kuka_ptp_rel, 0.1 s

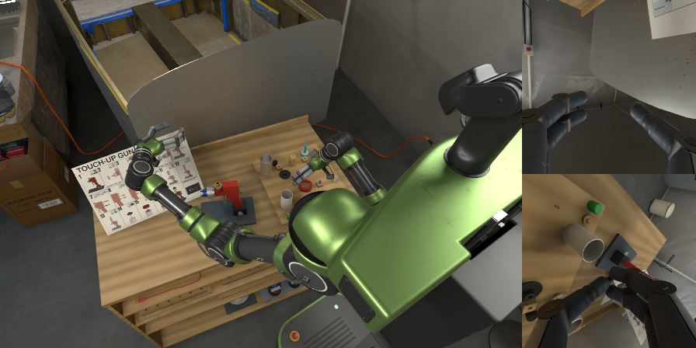R joints -8 0 119 4 -94 -92, 501 -53 1040, 17 73 -66, -41 66 62, 0, tips 0 -9 145, 12 9 147, -12 3 144. L joints 23 38 70 67 -53 -154, 792 284 1248, 42 -90 -11, 91 42 -4, 51, tips 0 34 145, 12 -33 146, -12 -34 146. Torso joints 736. Base. Camera -84 457 2066, 52 -32 -79, -53 -85 -1

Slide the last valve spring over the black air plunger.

R: PTP_REL {A1 -0.30, A2 -0.31, A3 -2.10, A4 4.26, A5 3.90, A6 3.51}
L: GRIP(50.5)
